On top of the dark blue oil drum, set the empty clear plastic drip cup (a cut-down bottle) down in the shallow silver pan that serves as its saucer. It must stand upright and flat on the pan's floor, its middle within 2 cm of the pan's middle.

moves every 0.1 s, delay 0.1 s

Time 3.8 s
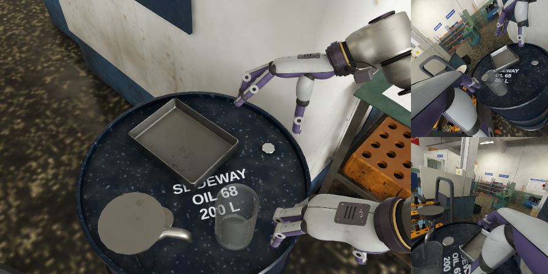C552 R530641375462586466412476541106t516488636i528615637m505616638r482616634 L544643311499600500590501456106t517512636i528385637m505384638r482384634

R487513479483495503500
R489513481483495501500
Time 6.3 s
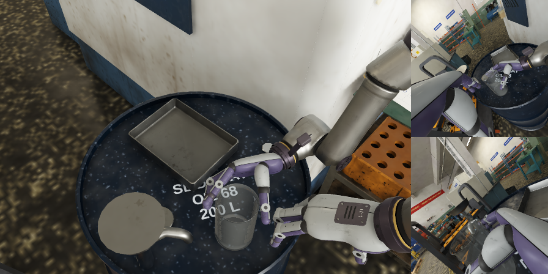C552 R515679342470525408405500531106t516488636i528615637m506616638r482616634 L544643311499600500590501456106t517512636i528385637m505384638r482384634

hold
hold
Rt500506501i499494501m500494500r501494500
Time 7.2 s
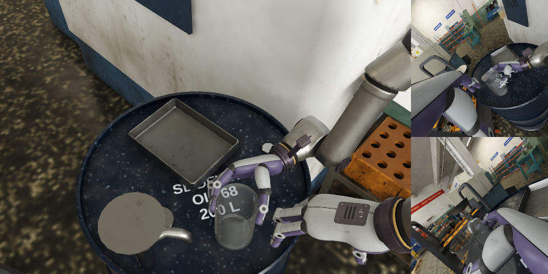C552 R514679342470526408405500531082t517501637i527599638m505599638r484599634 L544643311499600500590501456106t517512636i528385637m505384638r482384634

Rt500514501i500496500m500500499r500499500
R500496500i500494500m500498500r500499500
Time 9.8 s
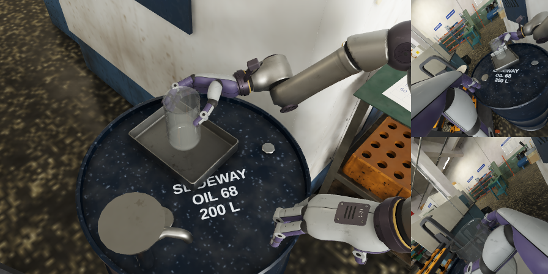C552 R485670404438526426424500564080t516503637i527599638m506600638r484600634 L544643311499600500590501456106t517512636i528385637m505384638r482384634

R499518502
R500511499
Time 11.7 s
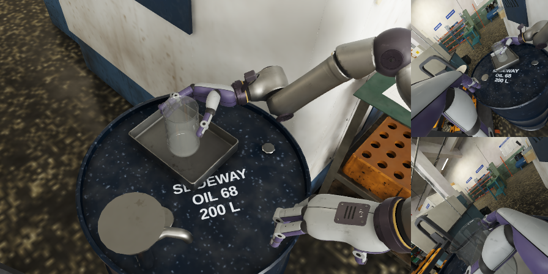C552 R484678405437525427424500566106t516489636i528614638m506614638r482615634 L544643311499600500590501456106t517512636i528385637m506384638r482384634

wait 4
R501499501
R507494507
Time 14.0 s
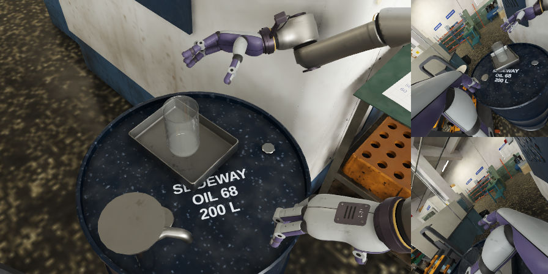C552 R500652424436525427425500566106t516488635i528615637m505616638r482616634 L544643311499600500590501456106t517512636i528385637m505384638r482384634

done
